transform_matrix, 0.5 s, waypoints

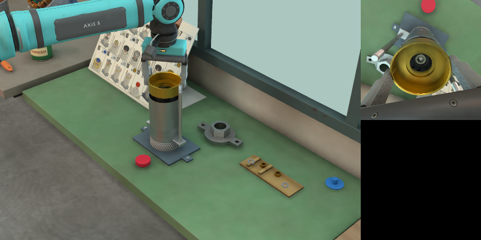R 828 -175 1015, 0 0 -100, -69 72 0, 91. Camera 85 -1229 1779, 50 66 -57, 80 -60 0
matrix: -0.722 -0.692 -0.001 0.828 -0.692 0.722 0.004 -0.175 -0.003 0.004 -1.000 1.015; gripper: 0.091

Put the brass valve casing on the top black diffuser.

matrix: -0.722 -0.692 -0.001 0.828 -0.692 0.722 0.004 -0.176 -0.002 0.003 -1.000 1.000; gripper: 0.082
